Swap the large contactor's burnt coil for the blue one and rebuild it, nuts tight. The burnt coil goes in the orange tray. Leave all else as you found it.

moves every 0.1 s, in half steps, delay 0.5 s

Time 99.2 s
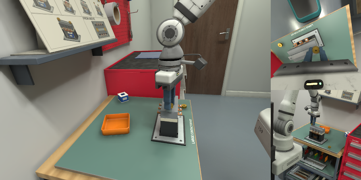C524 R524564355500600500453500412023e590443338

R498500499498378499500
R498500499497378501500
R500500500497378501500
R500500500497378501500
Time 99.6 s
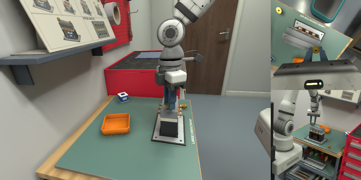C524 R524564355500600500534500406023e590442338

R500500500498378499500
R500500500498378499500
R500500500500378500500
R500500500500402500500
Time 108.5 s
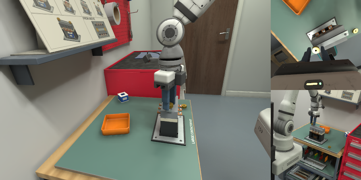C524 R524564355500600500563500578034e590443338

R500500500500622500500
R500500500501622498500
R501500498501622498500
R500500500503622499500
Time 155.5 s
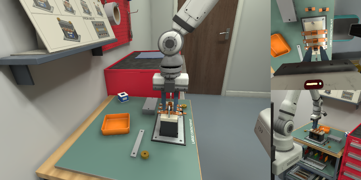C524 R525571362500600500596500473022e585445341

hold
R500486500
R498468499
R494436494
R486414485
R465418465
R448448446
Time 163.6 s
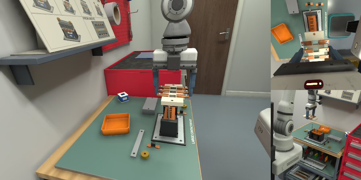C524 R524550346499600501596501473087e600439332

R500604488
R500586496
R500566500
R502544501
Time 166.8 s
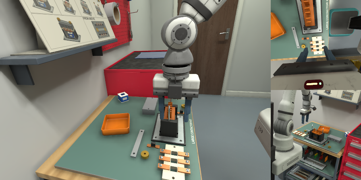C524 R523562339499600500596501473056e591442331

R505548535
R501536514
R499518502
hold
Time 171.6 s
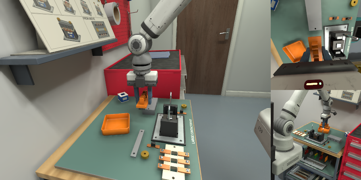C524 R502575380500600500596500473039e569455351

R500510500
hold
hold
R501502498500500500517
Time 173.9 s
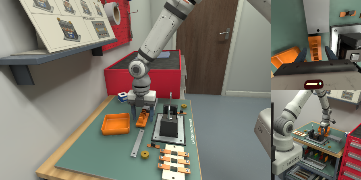C524 R501592380500600501596501473066e558465356

R588510461
R571520470
R544520480
R525516489
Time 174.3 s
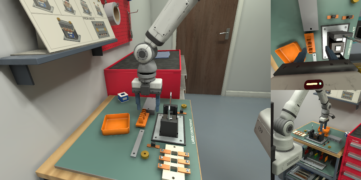C524 R509578377499600501596501473066e568456352

R509510496
hold
hold
hold
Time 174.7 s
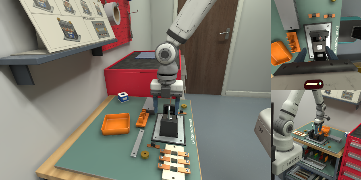C524 R525580370499600501596501473066e578449347

hold
R503514499
R503528499
R503536499
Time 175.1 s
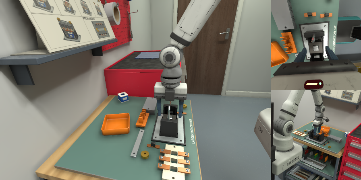C524 R527582369499600501596501473066e578449347

R500530500
R500516500
R500506500
hold
R500500500499500502475
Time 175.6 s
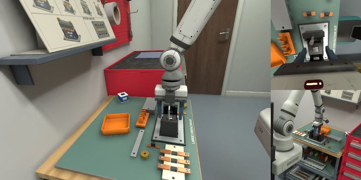C524 R527586369500600501596501473066e577450348

hold
hold
hold
hold
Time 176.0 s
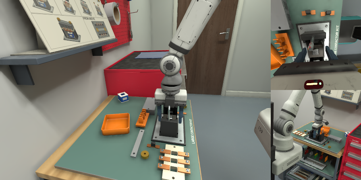C524 R527589369500600501596501473066e574452349

hold
hold
hold
R500484500
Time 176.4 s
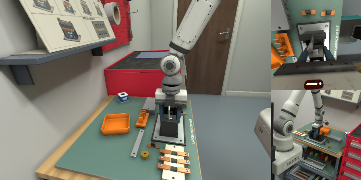C524 R527589369499600500596501473050e574452349

R500466500
R500436500
R500412500
R497396501
R490398501500504500500
R463426504500514500500
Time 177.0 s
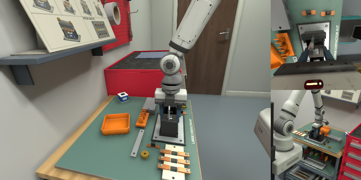C524 R527587369499600500596501473049e574452349

R432458509501524498500
R400496513499536497500
R383520515500542500500
R378538515499544502500
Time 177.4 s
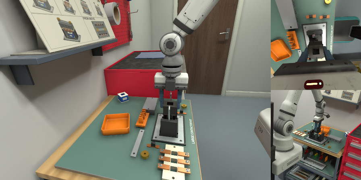C524 R527570369499600500596501473049e585445345

R380544516501544503500
R383550515500544500500
R387554515502542501500
R401550512501536503500
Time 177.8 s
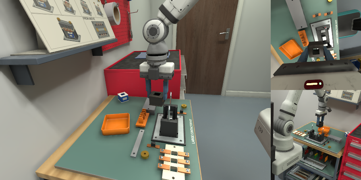C524 R513563370500600500589500455049e583446344

R421542509501530503500
R445528507499522502500
R466518506499514502500
R485506503
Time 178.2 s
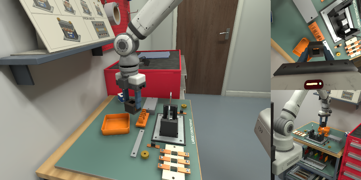C524 R489572373500600500572500430049e563459349

hold
hold
hold
hold
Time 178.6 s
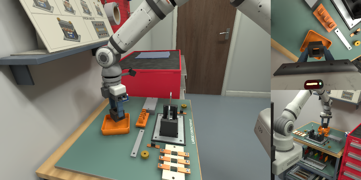C524 R474580375500600500557500418049e550472351

R501508498
R501520494
R501534494
R499540497
R500534500
R500522500
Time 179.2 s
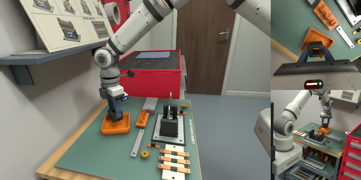C524 R473581375499600500556501417049e549473352

R503508499
hold
hold
hold
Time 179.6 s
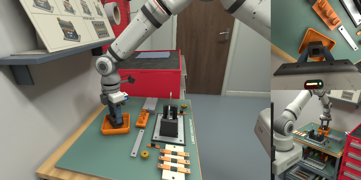C524 R473588375499600500556501417049e547476352

R500502500500500500517
hold
hold
hold
hold
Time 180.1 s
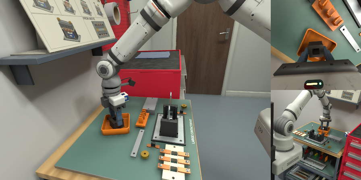C524 R473590375499600500556501417049e546477352

hold
hold
hold
R500486500
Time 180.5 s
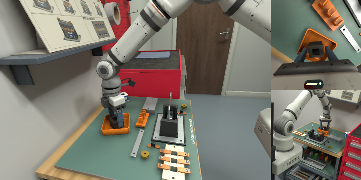C524 R473590375499600500556501417066e546478352

R502468501500502500500
R500440507500512500500
R501422519500530500500
R500420539500560500500
R502436559500588500500
R503460574499608502500
R501478577499616506500
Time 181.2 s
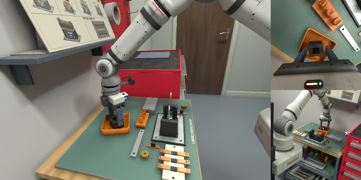C524 R473587375499600500556501417066e547476352

R500494579498620511500
R500502579497620512500
R502510580495620513500
R500514579494620515500
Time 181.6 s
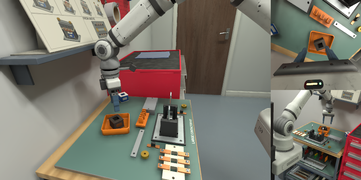C524 R473573382499600501522501402066e551471354

R500518579491618516500
R500522579489618515500
R500526579486618515500
R501528577485616514500
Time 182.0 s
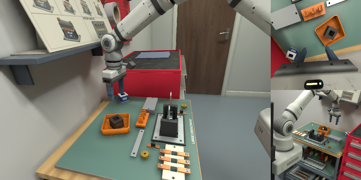C524 R473571397493600502445498417066e553473361

R502530575483614513500
R503530574481610510500
R502528564483598506500
R502524552485580503500
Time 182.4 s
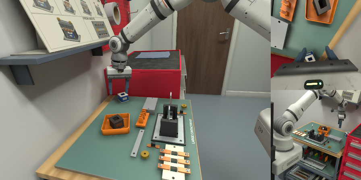C524 R473574413485599504402486484066e554476369

R502516536489556498500
R503510523492536498500
R501504510497518498500
hold
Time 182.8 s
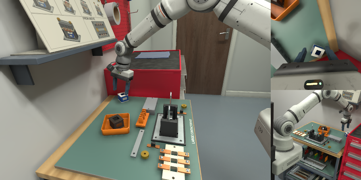C524 R474580428481598506422481559066e554483377

hold
R501500498
hold
hold
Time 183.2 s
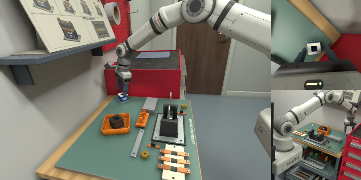C524 R474584437483598505454488588066e552490382

hold
R500500496500496496500
R501504491499494490500
R503520490495494481500
R507532492491498472500
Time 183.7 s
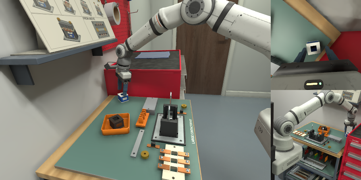C524 R474584437483598505457488589066e552490382

R506534497493498477500
R503522499
R503508499
hold
hold
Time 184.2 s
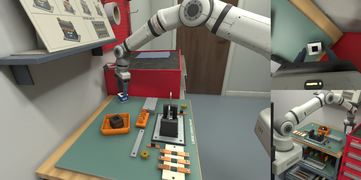C524 R474585436489599503453492588066e550494382

hold
R502498501500502500475
hold
R500500500500500500500
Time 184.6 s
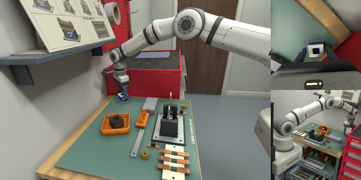C524 R475590435500600500452500588066e547502384

R500500500
hold
hold
hold
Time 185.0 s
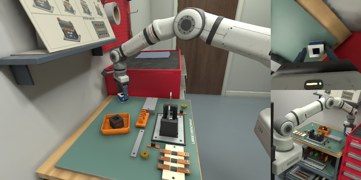C524 R475590435500600500453500588066e547502384

hold
R502486497500496500500
R505472491502488501500
R515454479506460510500
R528446461508430518500
R545442443505404507500
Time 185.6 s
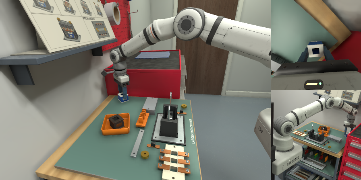C524 R475590435499600500453500588049e547502384

R555448433500390488500
R557458429501384482500
R557464429500380488500
R558462428500380496500
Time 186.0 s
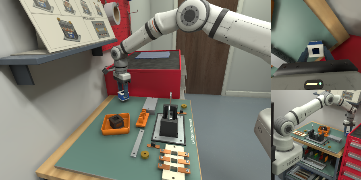C524 R477585433495600502438495578049e549496382

R556466428499378497500
R556470428500378500500
R556472428498378499500
R557474429498378499500
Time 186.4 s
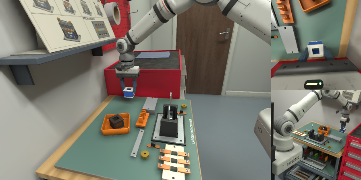C524 R487576420499600501401498515049e556477374

R556478428500376500500
R557482427500376500500
R557484427500376500500
R556490428501376498500
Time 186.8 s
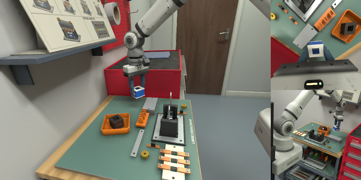C524 R499570405499600501423500436049e565463365

R556496428501376498500
R556506428500378500500
R556516431498382499500
R548530442498400499500
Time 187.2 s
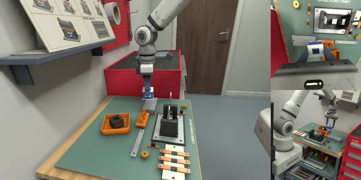C524 R510566391499600501497500400049e575453356

R535540456500424500500
R520540474500454500500
R509532489500478500500
R504516498
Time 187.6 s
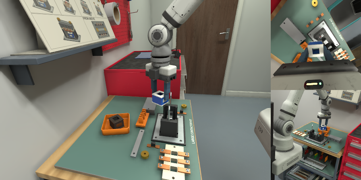C524 R521567376499600501573501431049e583447348

hold
hold
hold
hold
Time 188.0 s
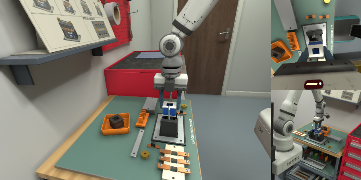C524 R527574369499600500596501472049e584446345

hold
R500498500
hold
hold
R500500500
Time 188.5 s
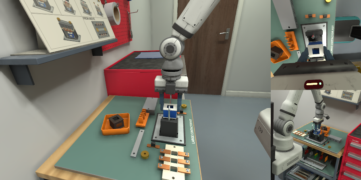C524 R527576369499600500596501473049e583446345

R498504499
R497510501
R500514500
R500518500
R500524500
R500538500
R500546500
R500540500
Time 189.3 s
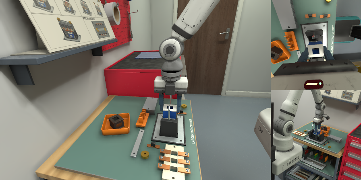C524 R527577369499600500596501473049e582447346

R500524500
R500510500
hold
hold
